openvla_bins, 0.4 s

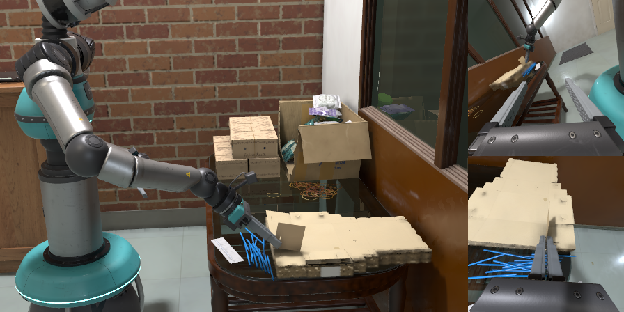R 100 205 1303, 75 63 22, 3 29 -96, 2. L -240 98 1703, 38 33 -86, -86 48 -19, 80. Camera 1144, -2 -95 -30

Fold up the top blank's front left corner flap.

116 116 124 128 126 128 45 128 128 128 128 128 128 255
